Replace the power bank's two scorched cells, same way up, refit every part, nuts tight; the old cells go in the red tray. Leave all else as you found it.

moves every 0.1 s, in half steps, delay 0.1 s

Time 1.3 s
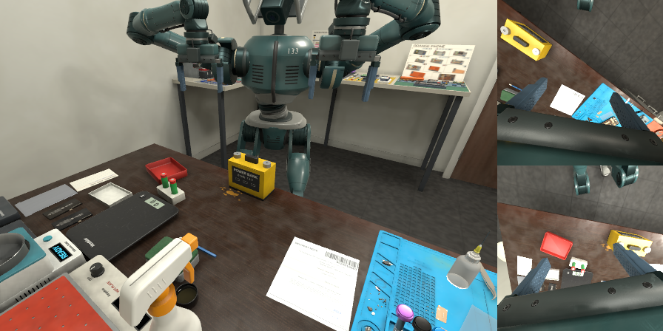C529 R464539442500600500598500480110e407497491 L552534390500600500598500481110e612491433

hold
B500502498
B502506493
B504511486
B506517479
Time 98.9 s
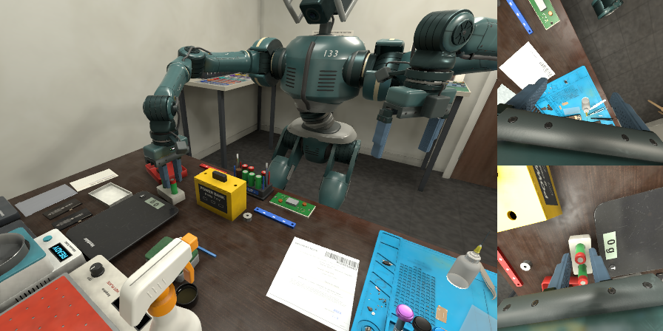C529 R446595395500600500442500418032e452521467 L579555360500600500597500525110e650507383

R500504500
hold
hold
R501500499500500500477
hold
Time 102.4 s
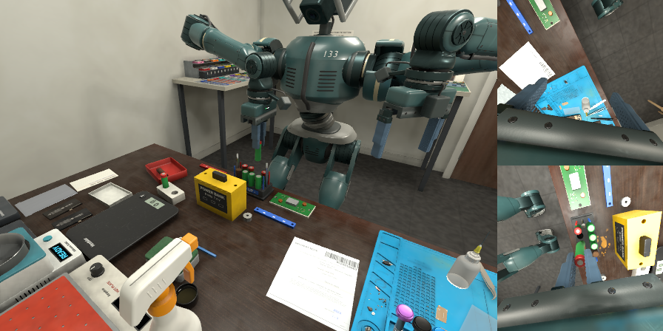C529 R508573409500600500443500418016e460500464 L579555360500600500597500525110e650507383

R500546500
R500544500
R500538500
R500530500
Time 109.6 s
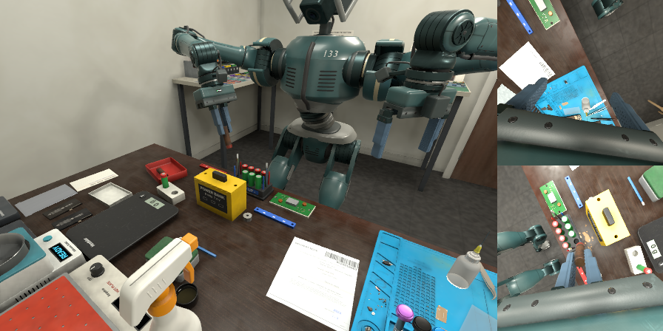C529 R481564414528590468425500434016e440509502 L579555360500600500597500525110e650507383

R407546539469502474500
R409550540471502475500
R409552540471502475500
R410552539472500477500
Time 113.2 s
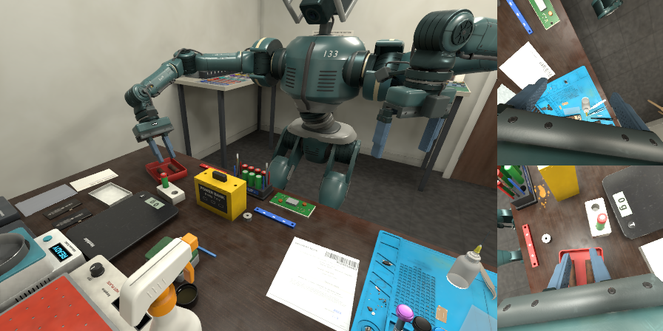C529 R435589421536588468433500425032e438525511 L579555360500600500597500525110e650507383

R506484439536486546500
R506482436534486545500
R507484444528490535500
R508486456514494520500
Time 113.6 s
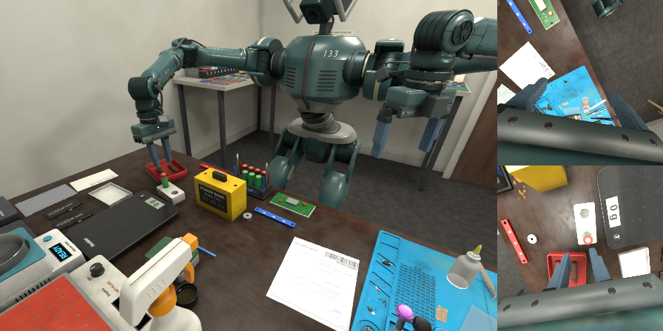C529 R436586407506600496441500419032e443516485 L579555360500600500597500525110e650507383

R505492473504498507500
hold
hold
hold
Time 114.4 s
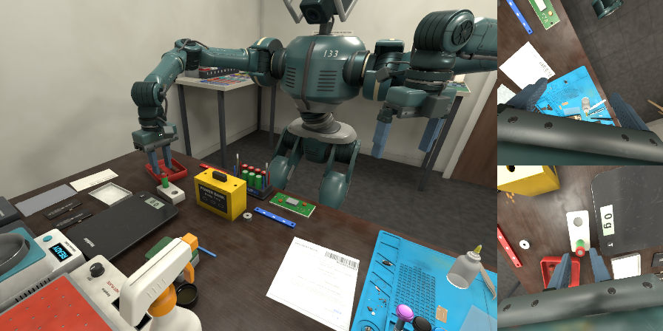C529 R437589403500600500442500418032e448516475 L579555360500600500597500525110e650507383

R501534501
R501522501
R500512500
hold
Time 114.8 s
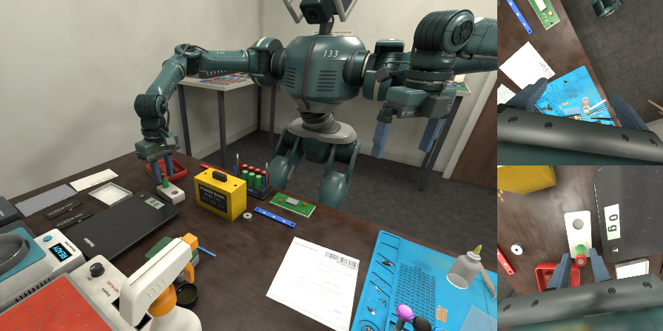C529 R437596403500600500442500418032e448520474 L579555360500600500597500525110e650507383

hold
hold
R500500500500500500477
hold
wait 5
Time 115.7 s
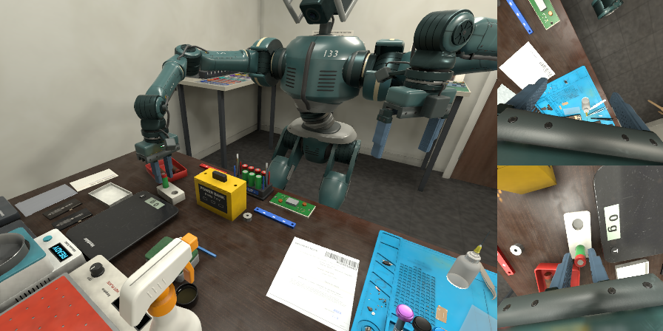C529 R437596403500600500442500418024e448520474 L579555360500600500597500525110e650507383

hold
hold
hold
R500488500500500500493 L491500505501498501460
R500472500e501478501 L473502515504496502460
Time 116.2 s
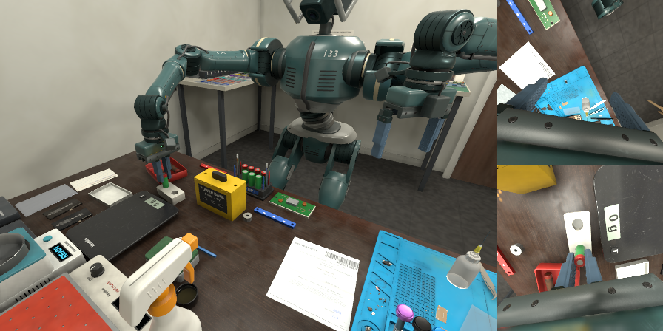C529 R437596403500600500442500418016e448520474 L579555360500600500597500525110e650507383

R507452499497500497500 L454504527518492505460
R520436498492500489500 L437504538535484511460
R538432497484500474500 L428504544548478518460
R561436494471500458500 L427502545553476521460
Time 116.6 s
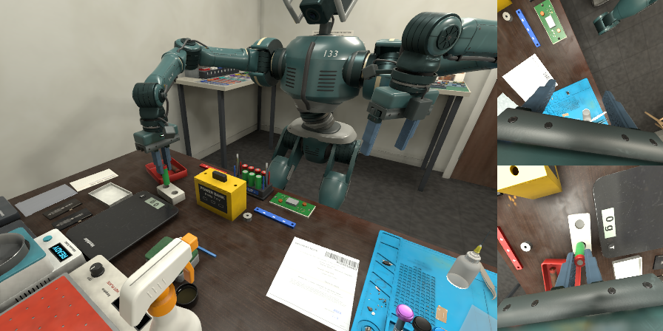C529 R439587403504600497442500418016e447515477 L570555366495599514595500532078e644505380

R575446495464500448500 L430498542555474525463e481520485
R584450495460500444500 L430496542555474528500e486522488
R589454495462500443500 L430496539552474531500
R592456495462500443500 L428496538552474534500
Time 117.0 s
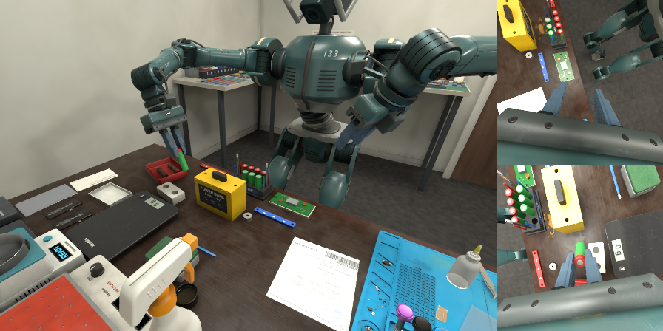C529 R454574401537589474442500418016e441517490 L554555375473583548587500550042e639509377

R595456495460500444500 L428494535549472536500
R595456498460500444500 L429492532547472538500
R598456501460500441500e498562538 L429490532546474542500
R595458501462500443500e502564531 L430490531544474543500
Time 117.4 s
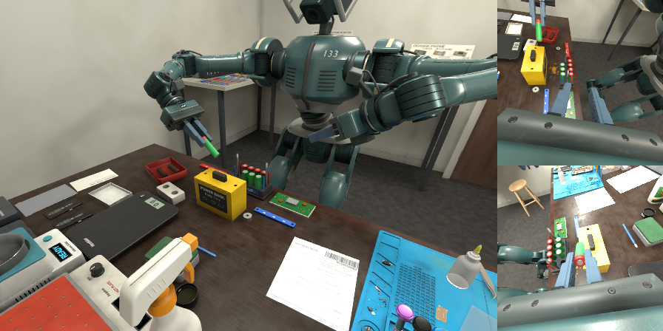C529 R474565401568556452443500418016e439528502 L538554383443551565575500566032e639518375

R593456502463500447500e507566521 L431490530539474543500
R595456504466500453500 L429492530534476542500
R581462503474500464500 L437494527525482532500e475550494
R561476503486500480500 L453500523514490517500
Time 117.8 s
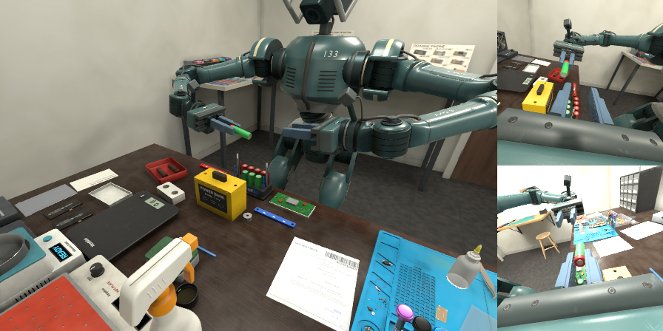C529 R494555401581511443442500418016e440542507 L523552389422511561562500579032e637531374

R537486504 L470500515504494507500
R518494502499498499500
hold
L500500500
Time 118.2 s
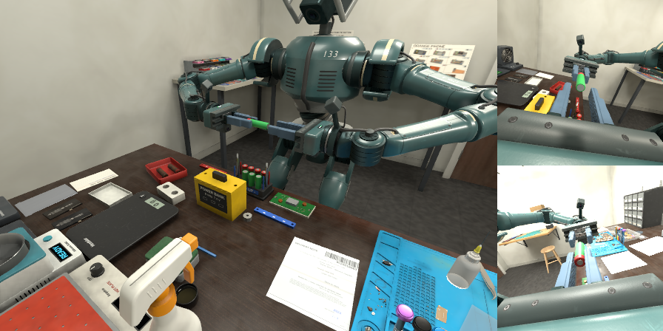C529 R503551402582500443443500418016e441547506 L516552393418500557557500582032e633535373

hold
L494502506
L487504512
L478504518
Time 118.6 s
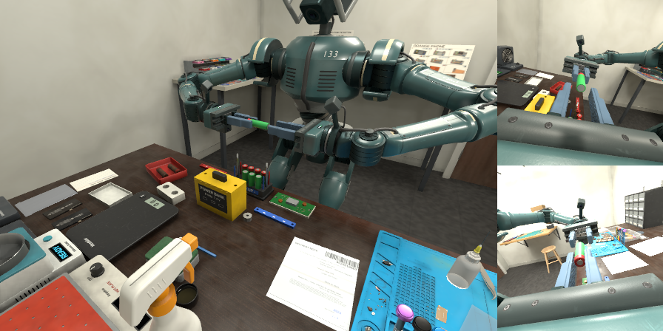C529 R503551402582500443443500418016e441547506 L515552393418500557557500582032e633536373

L474502519
L477502519
L481502515
L489500508
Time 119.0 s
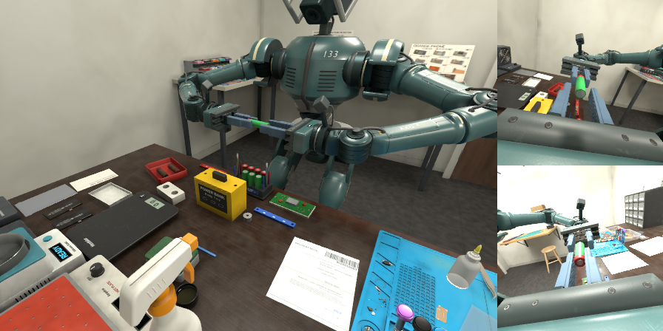C529 R503552402582500443443500418016e441547506 L510553397418500557557500582032e628537372

L494500503
hold
hold
L500500500501500501477
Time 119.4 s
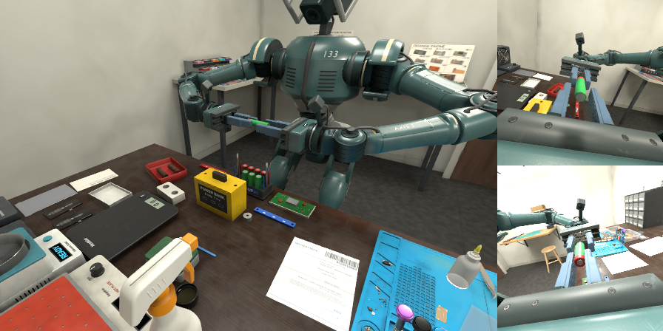C529 R503551402582500443443500418016e441547506 L509553398418500557557500582032e627538372

hold
hold
hold
hold
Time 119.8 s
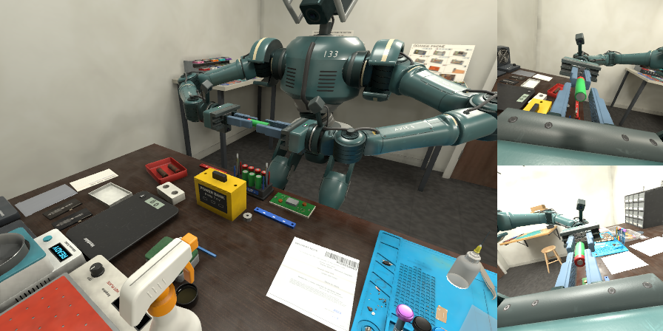C529 R503551402582500443443500418016e441547506 L509553398418500557557500582032e627538372

hold
hold
hold
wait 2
R500500500500500500515
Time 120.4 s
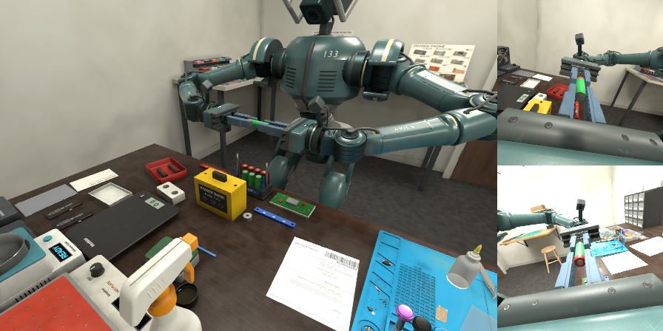C529 R503551402582500443443500418016e441547506 L509553398418500557557500582016e627538372

hold
hold
hold
R491500505
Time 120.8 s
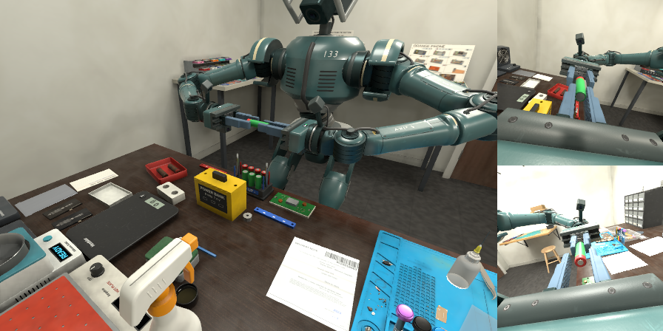C529 R503551402582500443443500418031e441547506 L509553398418500557557500582016e627538372

R476500518
R457500530
R443502541
R434508549506500506500 L494504506496502493500
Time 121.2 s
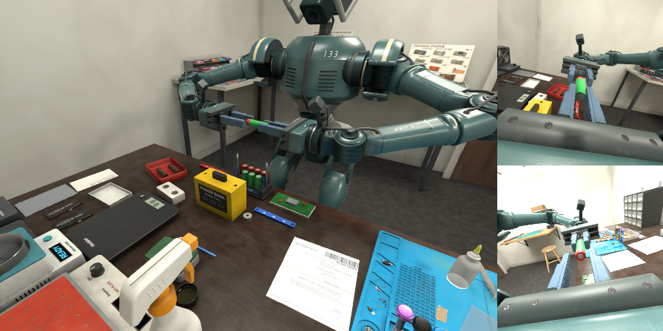C529 R497552406582500443443500418031e441546514 L509553398418500557557500582016e627538372

R429514554514500517500 L483510514489504486500
R432520554522500532500 L475516521481506474500
R439526550532500545500e499468528 L475522521471506461500e451398489
R447528545536500552500e497440525 L480524519464508454500
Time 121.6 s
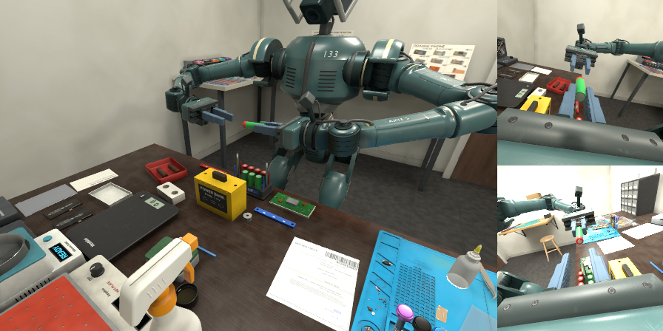C529 R484554416581516443442500418031e440539523 L505555400420513559559500580016e622532370

R445528544536500552500 L483526517461508451500
R441524548536500552500 L484524512459506451500
R441526548538500552500 L484520510460506452500
R441524548537500553500 L484520510459508454500
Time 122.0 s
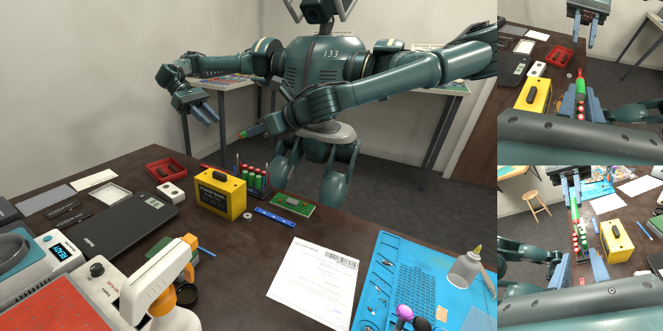C529 R472560426566559453442500418031e439528527 L501560404436555554564500577016e607503372

R441522548537498553500 L487520510459508454500
R439520550536498552500 L487518510457508455500
R438518548536500552500 L487516510457508455500e399440588
R437516550536500552500 L487514510457508455500e406472576
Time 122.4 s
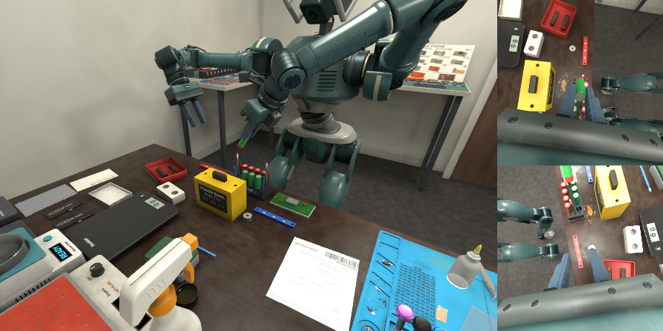C529 R459565437537589474443500418031e439523526 L498564406463586534569500573016e585481388

R434514552536500549500 L486512508457508458500e414498563
R441512548527500537500 L484512510463508464500e425514549
R455510537515498522500 L480510514474506475500e441522534
R473506523505498509500 L484508512485502487500e463518519
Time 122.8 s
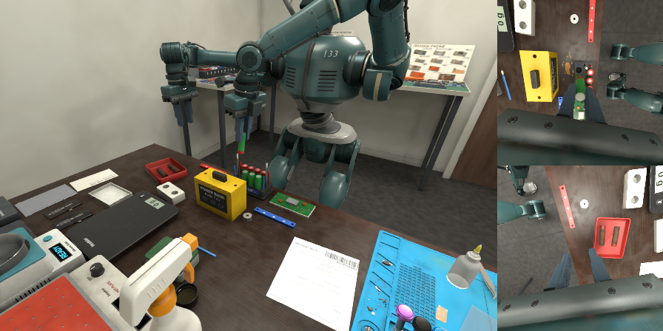C529 R445568448504600497442500418031e439520524 L495567408494600507573500569016e566479402

R490504510 L493504507e486508508
L499500501
hold
hold
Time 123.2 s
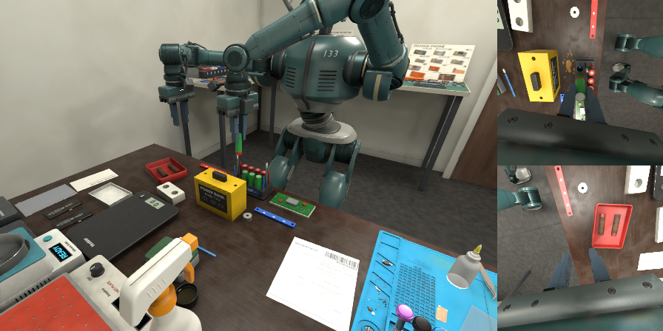C529 R442569451500600500443500418031e439521526 L493568409500600500573500568016e561482404

L499516499e496514490
L497532500e493530479
L497540500e492538474
L499542499e492536477
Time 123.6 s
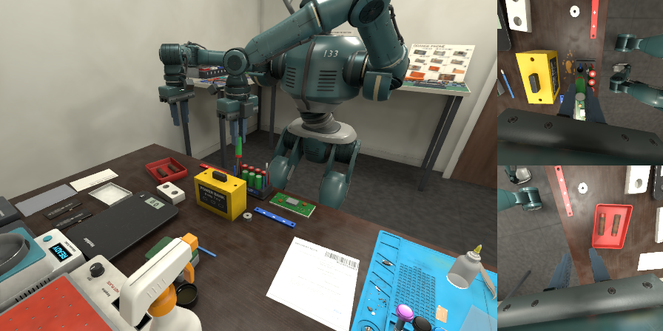C529 R442569451500600500443500418031e439521526 L493571409500600500573500568016e561485402

L500544500e492530486
L500546500
L500544500e490530490
L500540500e493534484
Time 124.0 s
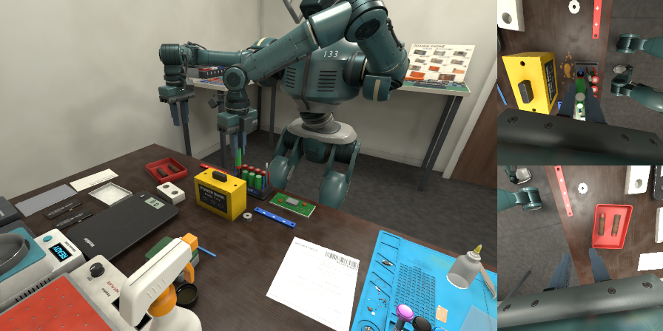C529 R442569451500600500443500418031e439521526 L492581409500600500573500568016e559492399

L500530500e496526487
L500518500
L500508500
hold
